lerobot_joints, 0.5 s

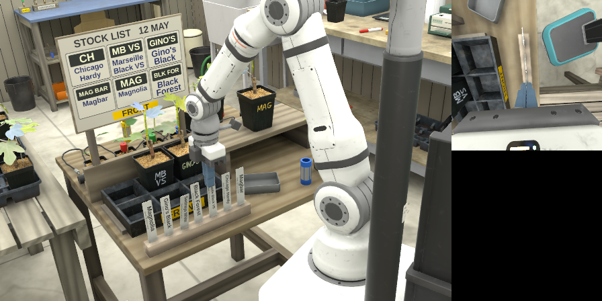R joints 4 15 125 -1 39 -75, 472 -29 147, 2 -1 -100, -95 31 -2, 0. Torso joints 481. Base. Camera -315 814 822, 58 -68 -45, -78 -62 -7
{"j1.pos": 3.8, "j2.pos": 15.0, "j3.pos": 124.7, "j4.pos": -0.6, "j5.pos": 39.3, "j6.pos": -75.2, "grip.pos": 0, "t1.pos": 481.1, "forward.pos": 0.0, "left.pos": 0.0, "turn_left.pos": 0.0}

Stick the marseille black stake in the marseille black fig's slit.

{"j1.pos": 4.1, "j2.pos": 10.9, "j3.pos": 115.5, "j4.pos": -0.5, "j5.pos": 52.5, "j6.pos": -75.7, "grip.pos": 0, "t1.pos": 481.1, "forward.pos": 0.1, "left.pos": 0.0, "turn_left.pos": 0.0}
